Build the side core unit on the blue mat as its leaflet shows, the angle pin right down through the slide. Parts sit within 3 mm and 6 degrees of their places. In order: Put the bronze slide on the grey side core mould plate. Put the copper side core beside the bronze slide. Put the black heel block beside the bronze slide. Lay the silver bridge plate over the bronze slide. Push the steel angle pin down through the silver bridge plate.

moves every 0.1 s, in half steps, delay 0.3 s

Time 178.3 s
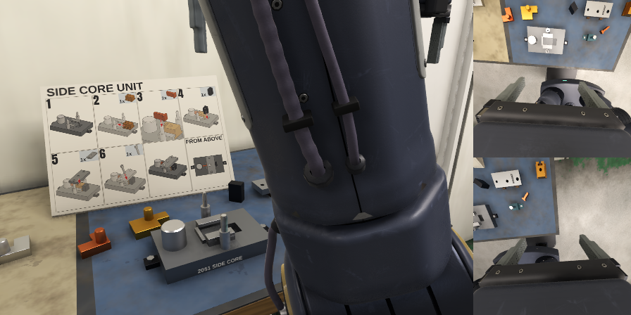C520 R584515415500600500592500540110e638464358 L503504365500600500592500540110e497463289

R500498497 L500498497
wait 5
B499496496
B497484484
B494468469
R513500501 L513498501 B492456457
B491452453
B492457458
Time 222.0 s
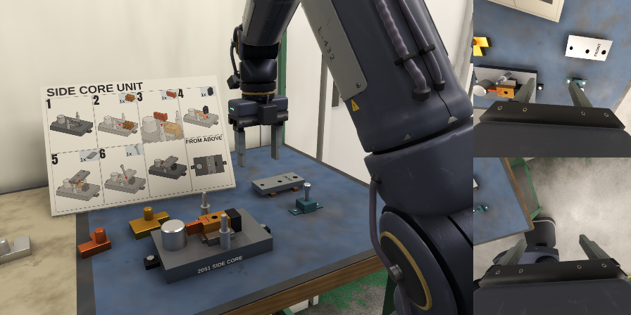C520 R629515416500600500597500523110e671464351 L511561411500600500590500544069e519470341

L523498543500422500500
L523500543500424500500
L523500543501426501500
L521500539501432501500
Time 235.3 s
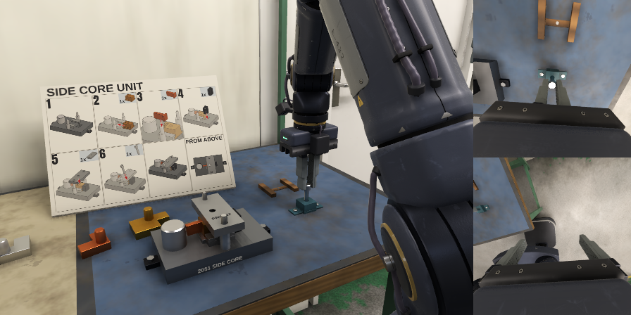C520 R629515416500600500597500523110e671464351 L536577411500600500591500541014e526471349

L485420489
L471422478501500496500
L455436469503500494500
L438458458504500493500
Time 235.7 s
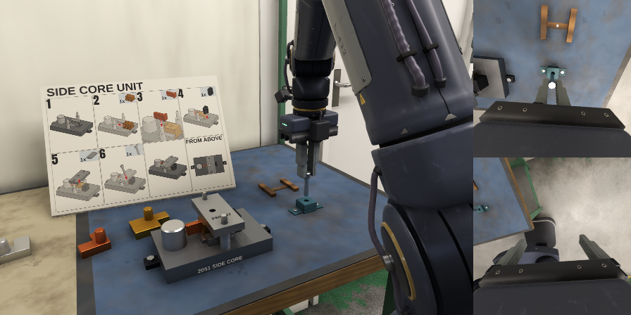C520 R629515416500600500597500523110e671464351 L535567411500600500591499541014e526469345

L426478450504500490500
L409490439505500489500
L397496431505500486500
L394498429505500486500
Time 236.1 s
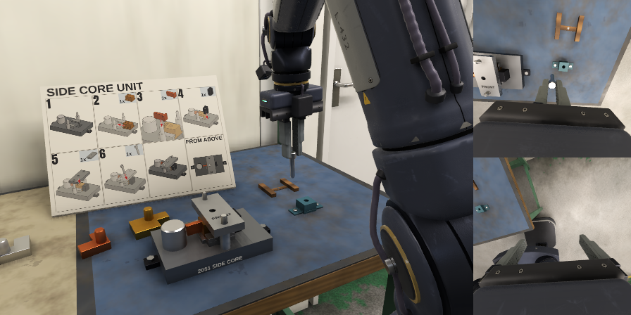C520 R629515416500600500597500523110e671464351 L525556404505600503591494541014e522466332

L391500429507500487500
L406500437505500489500
L423502447504500490500
L445504462503500494500
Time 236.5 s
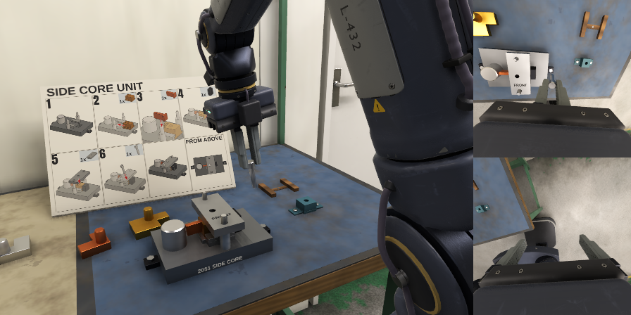C520 R628515416500600500597500523110e671464351 L503555390516599507590483541014e517465319

L464506474503500497500
L475506482501500499500
L484506488501500499500
L493508493
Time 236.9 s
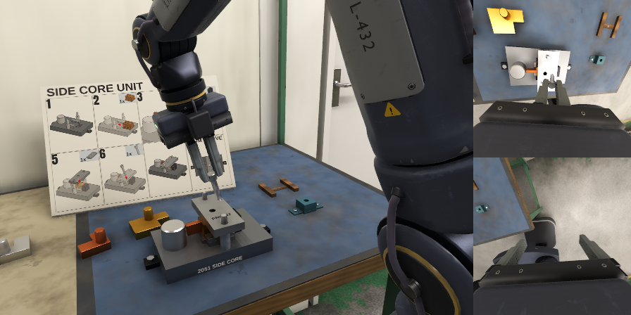C520 R628515416500600500597500523110e671464351 L488556380522597510588476540014e515465316

L498506496
hold
L501500499
hold
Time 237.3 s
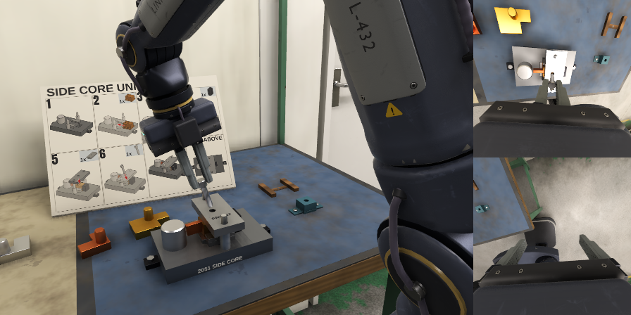C520 R628515416500600500597500523110e671464351 L484558378523597511588474540014e514466317

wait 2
L501500499
L503500500
L504504501
L504506501
L503508500
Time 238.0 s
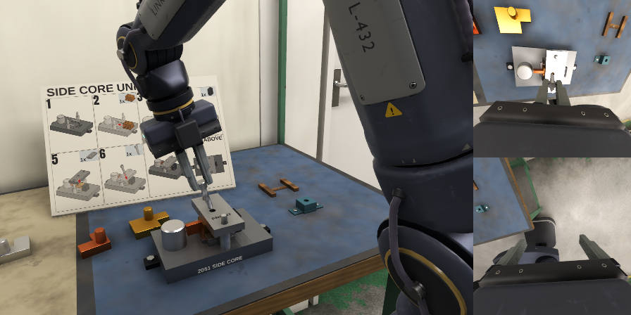C520 R628515416500600500597500523110e671464351 L484558378523597511588475540014e514466317

L504510498
L504510498
L503510500
L503508500
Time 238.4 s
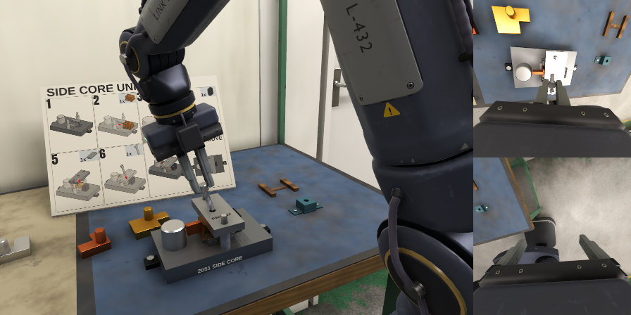C520 R628515416500600500597500523110e671464351 L485560379523597511588475540014e514466318

L504508498
L506510500
L504510501
L503508500
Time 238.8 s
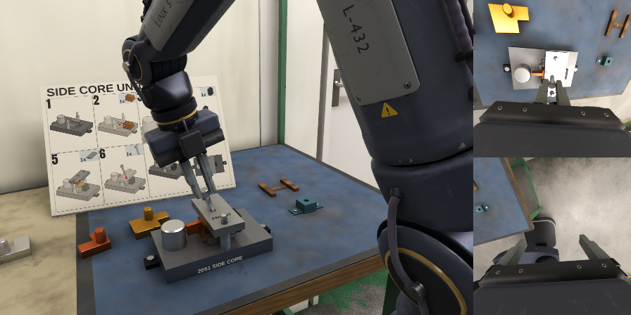C520 R628515416500600500597500523110e671464351 L485563379523597511588475540014e514466319

L503508500
L504510498
L504510498
L503510500
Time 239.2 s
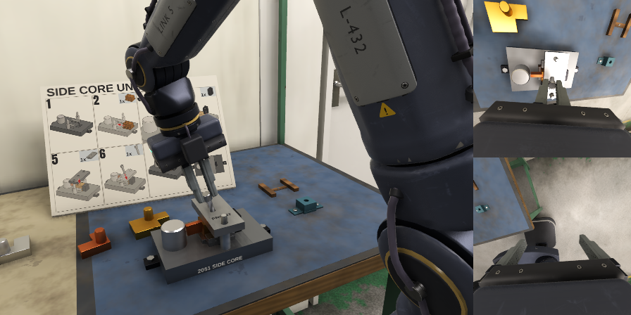C520 R628515416500600500597500523110e671464351 L486565379523597511588475540014e513467320

L503510500
L504508498
L504508498
L504510501
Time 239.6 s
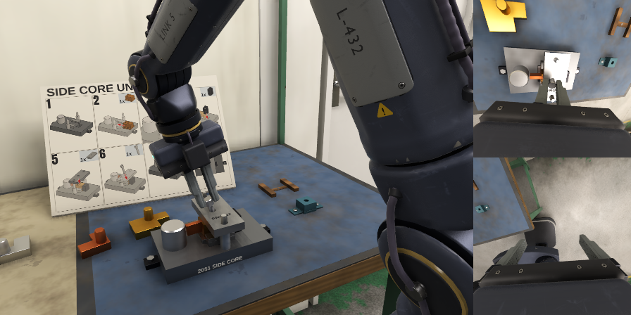C520 R628515416500600500597500523110e671464351 L487567379523597511588475540014e513467321

L504510501
L503506500
hold
hold
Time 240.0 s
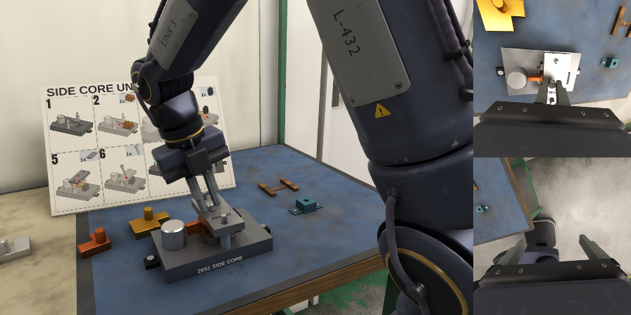C520 R628515416500600500597500523110e671464351 L487569380523597511588475540014e512467322

L501498499
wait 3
L501500499500500500510
L501500499500500500508
L501502499
hold
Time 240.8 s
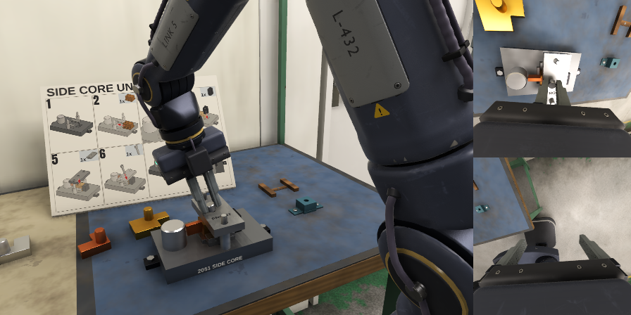C520 R628515416500600500597500523110e671464351 L487570380523597511588475540014e512468322

hold
hold
hold
hold
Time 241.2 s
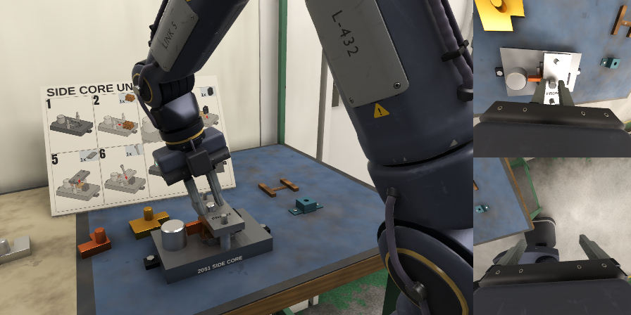C520 R628515416500600500597500523110e671464351 L487570380523597511588475540022e512468322

L496482496
L493462493500500500540
L490432488497500506540
L488410481495500514540
L493406475489500523540
L499416475485500527540
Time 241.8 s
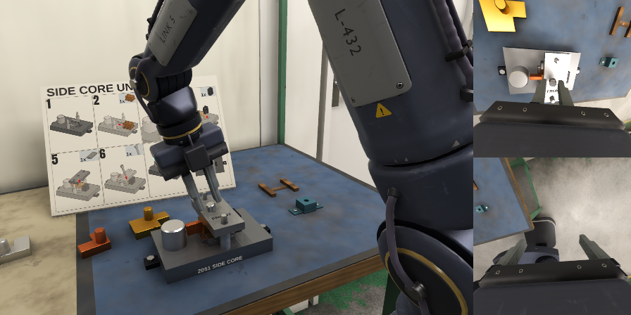C520 R628515416500600500597500523110e671464351 L486567379523597510588475540022e513467321

L501436479488500524540
L501460484492500517540
L501480490495500509540
L501492496497500503532
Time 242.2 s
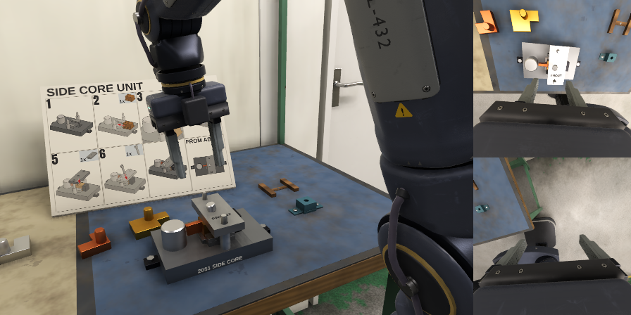C520 R628515416500600500597500523110e671464351 L485548375508600504591491541062e518464309

L501498499500500500500
hold
hold
hold
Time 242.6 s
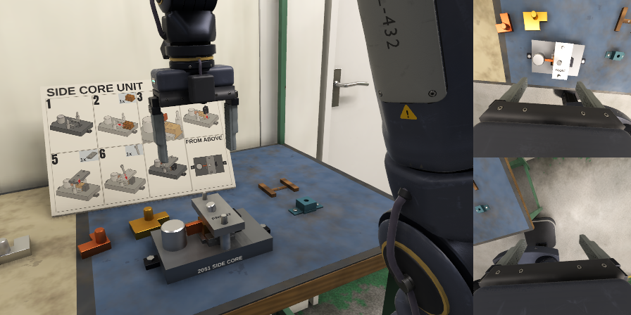C520 R628515416500600500597500523110e671464351 L485543373500600500591500542107e520464306

hold
hold
hold
hold
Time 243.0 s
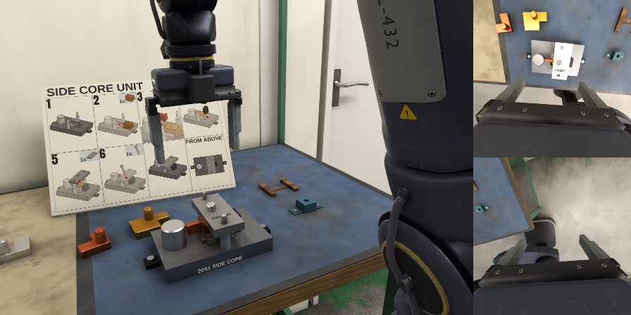C520 R628515416500600500597500523110e671464351 L485543373500600500591500542110e520464306

hold
hold
hold
hold
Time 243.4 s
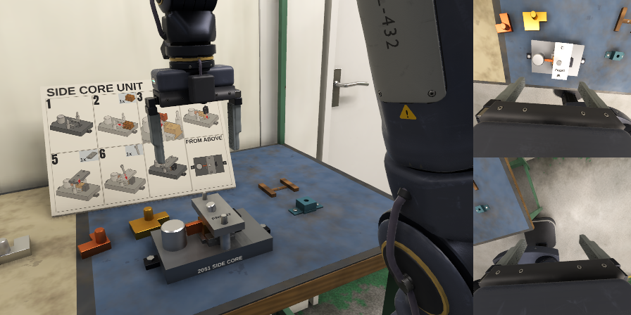C520 R628515416500600500597500523110e671464351 L485543373500600500591500542110e520464306

done
